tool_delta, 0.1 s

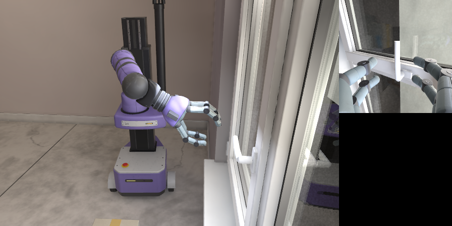R 111 343 648, 85 51 -12, 51 -86 -7, 60, tips 18 -38 147, 18 38 147, -18 38 147, -18 -38 147. Camera 1204, -1 40 91, 100 2 0

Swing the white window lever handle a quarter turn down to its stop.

R497501508498499501501t500500500i500501500m500501500r500500500
